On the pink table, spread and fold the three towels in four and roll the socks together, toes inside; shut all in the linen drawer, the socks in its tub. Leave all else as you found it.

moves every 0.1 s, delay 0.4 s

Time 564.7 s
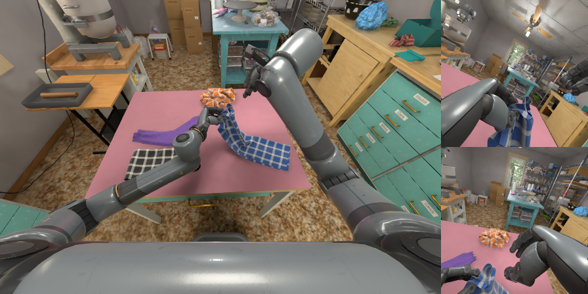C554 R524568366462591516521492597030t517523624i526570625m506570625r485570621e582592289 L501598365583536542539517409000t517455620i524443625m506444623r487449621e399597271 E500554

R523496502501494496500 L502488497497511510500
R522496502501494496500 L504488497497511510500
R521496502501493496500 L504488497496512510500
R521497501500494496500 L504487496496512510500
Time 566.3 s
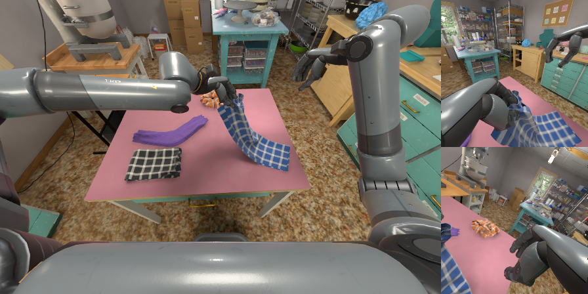C555 R566565368479597510484487598030t517523624i526570625m506570625r485570621e600586279 L510576356553583481464501407000t516455620i524443625m506444623r487449621e398526298 E500554

R518505498501496497500 L514479493501512509500
R518505498501496497500 L515478492501513508500e522488507
R518505497500496497500 L515478491502514507500
R518506497500496498500 L516478490503514506500
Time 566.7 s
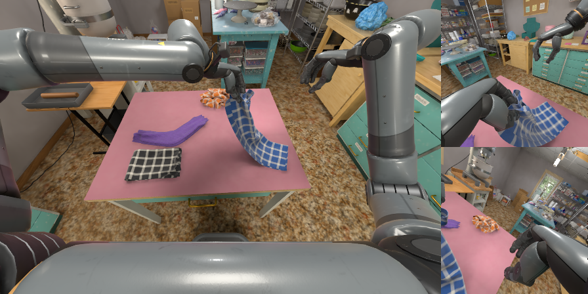C555 R574567368482598509477487596030t517523624i526570625m506570625r485570621e602586276 L515568352535589472447494416000t516455620i524443625m506444623r487449621e406520302 E500554

R518507497501497498500 L516476489504514504500
R517507497501497497500 L516476488504515502500
R516506497501497497500 L517476487504515500500
R516506497501497498500 L517478487505514500500
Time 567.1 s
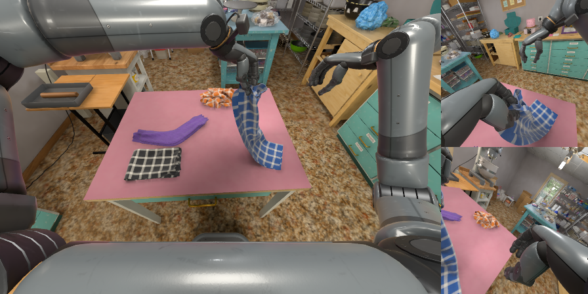C555 R582568367486599509470487595030t517523624i526570625m506570625r485570621e604585274 L521558349518593469432489428000t517455620i524443625m506444623r487449621e415514305 E500554

R514507496500497498500 L516478488505514500500
R513508496500498498500 L516479488505514499500e515493502
R512507496501498498500 L515480487505514499500
R510507495501498498500 L515480486505515500500
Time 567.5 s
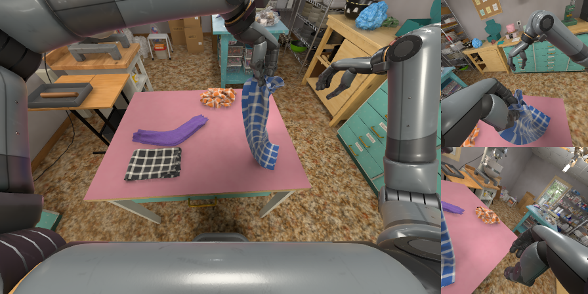C554 R590571365489599510465486593030t517523624i526570625m506570625r485570621e606585271 L528548343509596472417492444000t516455620i524443625m506444623r487449621e422513307 E500554

R510508495500498498500 L515480487505515500500
R509507496500498498500 L516481487504514499500
R509507496501499499500 L515482488504514499500
R507507496501499499500 L513484489504513499500
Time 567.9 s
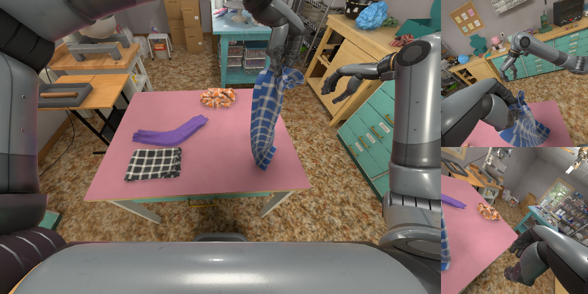C554 R596575364491599511461486591030t517523624i526570625m506570625r485570621e607586267 L534539338504598479407496463000t516455620i524443625m506444623r487449621e429510308 E500554

R505506496 L512486490504511499500
R504504497500499499500 L509489492503508500500
R502502498 L505493494502505500500
R501501499 L503496497501503500500
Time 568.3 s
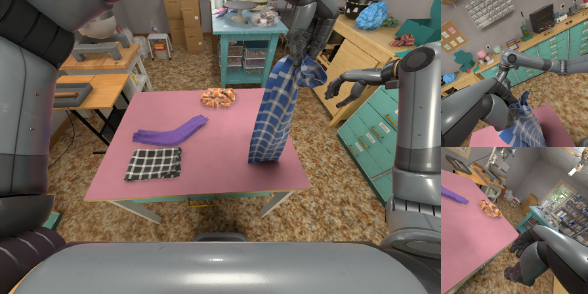C555 R600578362493599512459486590030t517523624i526570625m506570625r485570621e607588264 L541531332501599485401498484000t516455620i524444625m506444623r487449621e437509308 E500554

hold
L499500500
hold
hold
